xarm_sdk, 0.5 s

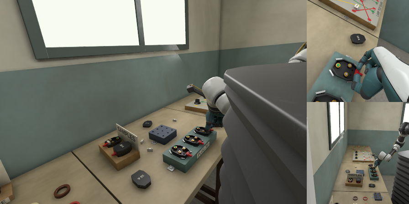R 120 -455 56, 24 -4 -97, -51 -86 -9, 4, tips 17 33 106, 19 59 109, 6 45 65, -10 42 57, -21 41 52. Base. Camera 186 134 375, 26 -92 -30, -97 -24 -9
arm.set_servo_cartesian([120.0, -455.4, 56.2, -174.8, -12.9, -31.7])
arm.set_gripper_position(36)
arm.move_thumb(17.4, 33.0, 106.4)
arm.move_index(18.7, 59.2, 109.3)
arm.move_middle(6.4, 44.8, 64.5)
arm.move_ring(-9.8, 42.2, 56.9)
arm.move_little(-21.4, 41.1, 51.9)
base.move(0.0, 0.0, 0.0)

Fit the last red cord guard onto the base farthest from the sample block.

arm.set_servo_cartesian([120.2, -456.4, 50.2, -174.7, -13.3, -31.7])
arm.set_gripper_position(0)
arm.move_thumb(18.4, 35.0, 104.4)
arm.move_index(19.7, 53.2, 105.3)
arm.move_middle(6.4, 44.7, 64.6)
arm.move_ring(-10.0, 42.8, 56.6)
arm.move_little(-21.0, 41.0, 51.9)
